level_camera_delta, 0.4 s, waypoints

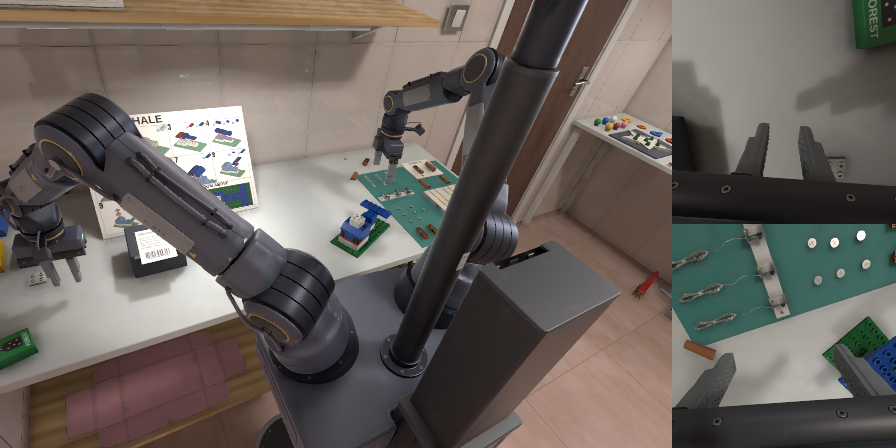R 234 629 1056, 0 100 0, 25 0 -97, 97. L -492 694 569, 1 100 0, -92 1 -40, 29. Base. Camera 1551, 9 63 77, 99 -13 0

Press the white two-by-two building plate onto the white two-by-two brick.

R500500500500500500500 L404511530500488501500 B500500500
